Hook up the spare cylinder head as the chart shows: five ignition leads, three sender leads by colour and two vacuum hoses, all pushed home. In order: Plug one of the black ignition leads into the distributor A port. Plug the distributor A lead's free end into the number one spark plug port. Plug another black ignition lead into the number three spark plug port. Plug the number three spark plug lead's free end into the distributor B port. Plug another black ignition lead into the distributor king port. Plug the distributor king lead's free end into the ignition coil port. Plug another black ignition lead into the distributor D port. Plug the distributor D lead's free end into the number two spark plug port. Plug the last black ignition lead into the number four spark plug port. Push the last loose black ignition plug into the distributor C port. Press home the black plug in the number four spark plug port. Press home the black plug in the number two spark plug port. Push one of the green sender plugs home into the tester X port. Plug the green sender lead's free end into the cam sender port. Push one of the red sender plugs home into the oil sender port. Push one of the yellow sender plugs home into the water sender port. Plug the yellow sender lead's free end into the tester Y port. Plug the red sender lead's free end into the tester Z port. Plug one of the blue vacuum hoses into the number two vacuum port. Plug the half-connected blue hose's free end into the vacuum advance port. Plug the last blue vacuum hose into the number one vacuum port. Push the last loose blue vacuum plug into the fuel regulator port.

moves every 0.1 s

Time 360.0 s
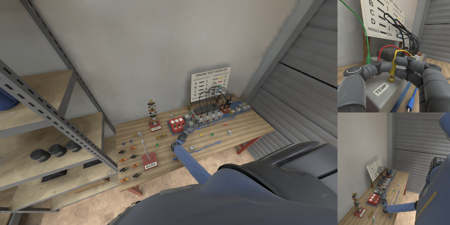C549 R571729425558495581581493442003t500485659i515511661m485512660e570692269

R500500499
R499500499
R499501499
R499502499
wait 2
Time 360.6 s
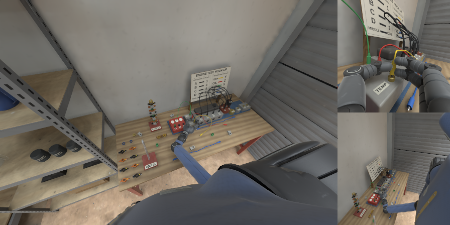C549 R571730425558495581581493442003t500485659i515511661m485512660e570692269

hold
R500502499
R500505499
R499507499
R499508499
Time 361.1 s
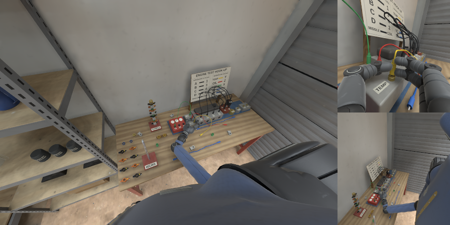C549 R571731426558494581581493442003t500486659i515511661m485512660e569692270

R499509499
R500510499
R500507499
hold
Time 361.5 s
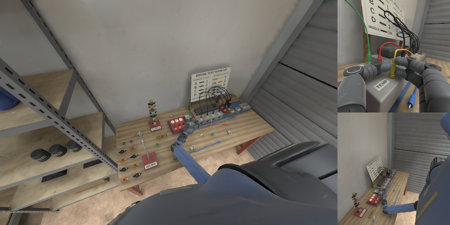C549 R571732426558494581581493442003t500485659i515511660m485512660e568692270

R500504500
R500502500
hold
hold
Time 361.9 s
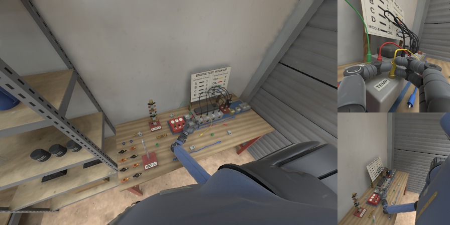C549 R570732425558495581581493442003t500485659i515511660m485512660e568692270

Rt500513492i500489494m500489494
R500501500t500504497i500496498m500496498
Rt500499500i500501500m500501500
Rt500498500i500502500m500502500
Rt500496500i500504500m500503500
R501499500t500495500i500504500m500504500
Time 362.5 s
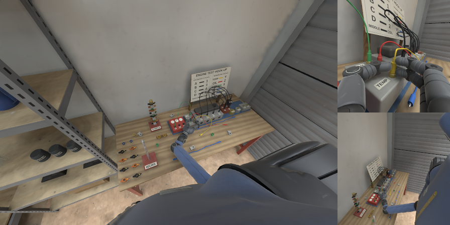C549 R570733425558495581581493442008t500483659i515513660m485515660e568692269

Rt500491501i500511500m500508500
Rt500494500i500509500m500508499
Rt500497500i500506500m500505500
Rm500501500
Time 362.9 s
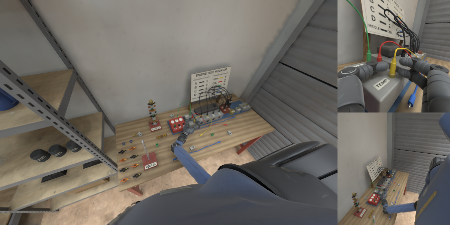C549 R571733425558495581581493442024t500476659i515522660m485522660e568692269

Rt500501500
hold
R499498499
hold
R499497498
hold
R499497498
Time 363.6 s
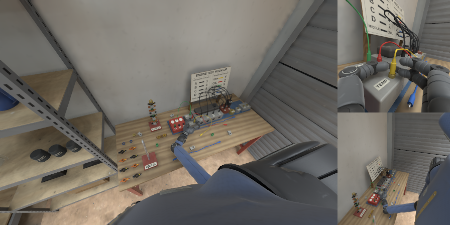C549 R570732425558495581581493442022t500477659i515522660m485522660e568692269

R496497494e493501494
R493495488500499500500e490503483
R488490479499495502500
R488483472497490505500
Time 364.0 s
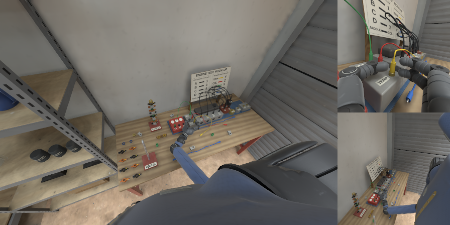C549 R568730420556496583582493444022t500477659i515522660m485522660e568693261

R490478468495485507500
R493478468494483508500
R500487473488487510500
R508498480481492511500e547486474
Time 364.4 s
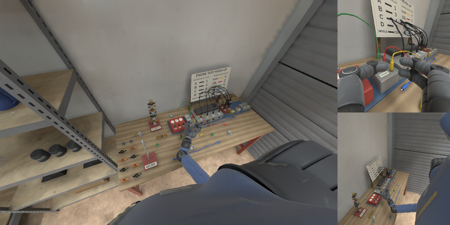C549 R564724409538513591592499461022t500477659i515522660m485522660e589689242

R511504487475496511500e535489487
R512506490471498511500e525492496
R512505491469499512500e517495505
R513505491469500512500e514497512
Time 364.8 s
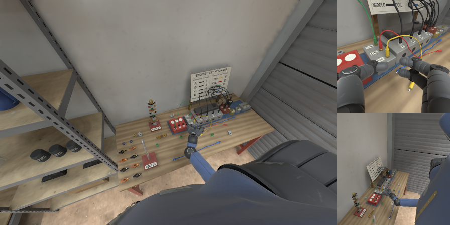C549 R569727404530552580594500465022t500477659i515522660m485522660e600686239

R513505492469502512500
R513506493469504513500e486506521
R513505493470509513500e472510527
R514506492471513513500e459512534
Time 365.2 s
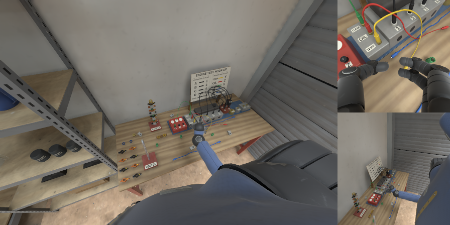C549 R575731400522585549591500459022t500477659i515522660m485522660e597688247

R512507493473516514500
R512508493475518515500
R512510493478520516500
R512511493481521515500
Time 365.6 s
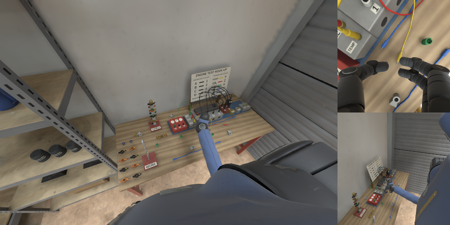C549 R580736396509599513578501438022t500477659i515522660m485522660e579692261

R510510493487518510500
R507507494494514504500
R504504496498508501500
hold
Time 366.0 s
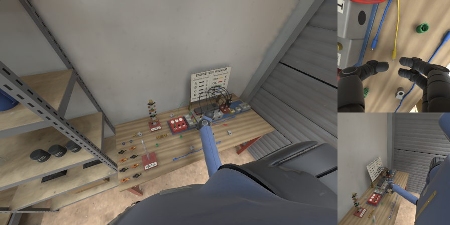C549 R583740393500600501564501423022t500477659i515522660m485522660e575692267

hold
hold
hold
hold
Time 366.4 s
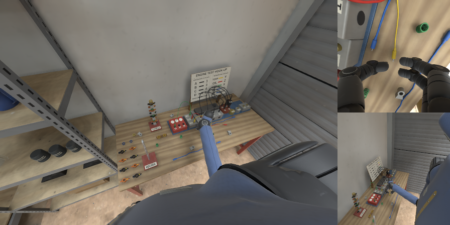C549 R583740393500600500564500423022t500477659i515522660m485522660e576692268

R503508502500502500500
R506518504500504500500
R507526505500504500500
R507528505500504499500
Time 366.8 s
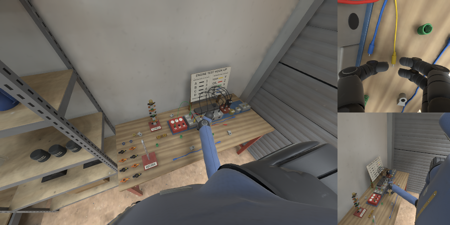C549 R586747395500600500561500421022t500477659i515522660m485522660e572692270

R504524503
R502518501501502499500
R501511499
R500506498
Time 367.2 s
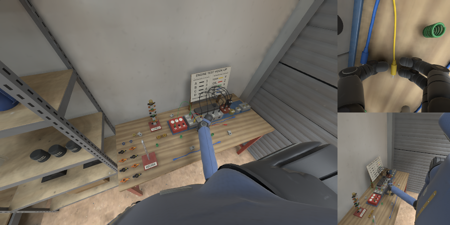C549 R587756396500600500558500419022t500477659i515522660m485522660e567692271

hold
hold
R499501499
Re494501499
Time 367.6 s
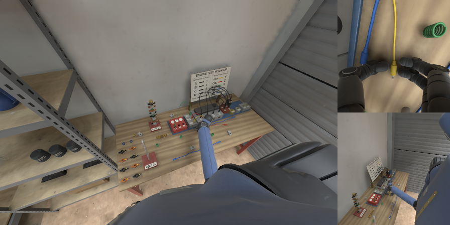C549 R587756396501600500558500419022t500477658i515522660m485522660e567692271

hold
Ri500499500e490502497
hold
Re490501498
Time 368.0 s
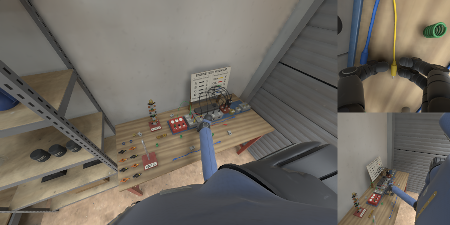C549 R587756396501600500558500419021t500477658i515521660m485521660e565692270

hold
Re490501499
hold
Rt500501501i500498501m500498501
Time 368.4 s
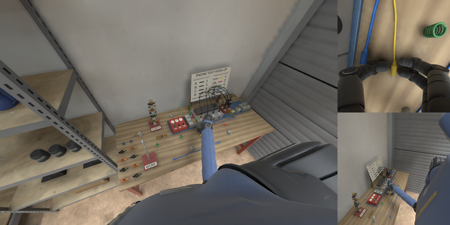C549 R587756396501600500558500419021t500477658i515521660m485521660e562693269

R499500498t500504500i500495500m500496500
R499499498m500495500
Rt500504500i500495500m500495500
R500499499500499500500t500503500i500495500m500495500
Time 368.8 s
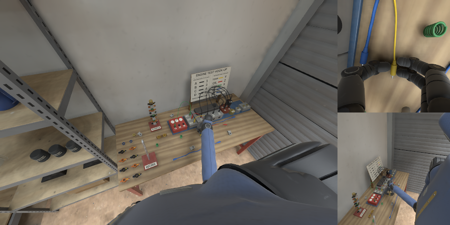C549 R587755396501600500558500419012t500481658i515516660m485516660e562693268

Rt500503500i500495500m500496500
R499499499500501500500t500503500i500495500m500495500
R499499499500501500500t500500499i500499500m500499500
R500499499500499500500t500506496i500496497m500495497
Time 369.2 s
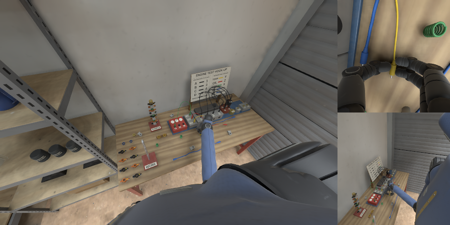C549 R587755396500600500558500419008t500482659i515513660m485514660e562693268

R500500499500499500500t500512492i500491494m500491494
R499499499t500515491i500489493m500489493
R499493499i500488494m500488494e496500502
R499486499t500514492
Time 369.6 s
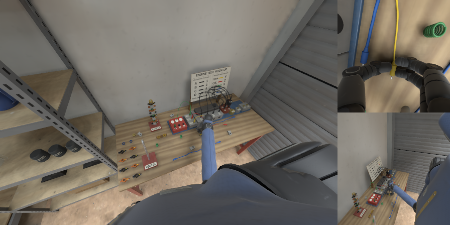C549 R587754396500600500559500419005t500485657i515511659m485513659e561693268

R499473499501500500500
R496459501502498499500
R486454506507492497500i500488494m500488494
R475455512513485496500
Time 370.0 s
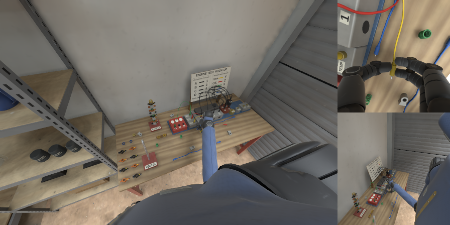C549 R583738398503600507565504424004t500485657i515511659m485512659e562693267

R468459516517480494500
R466462518519478494500
R465465518520478494500
R465464519520478494500
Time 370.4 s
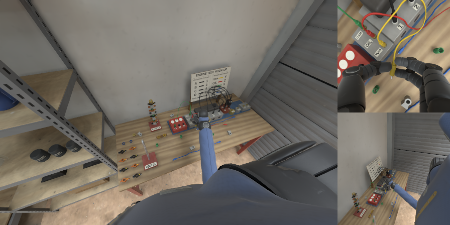C549 R569723407505594535585514450004t500485658i515511659m485512659e563693259

R465464519520478493500
R465464519521477494500e500500486
R466465519521477494500e497500487
R466464519521477494500e492500490
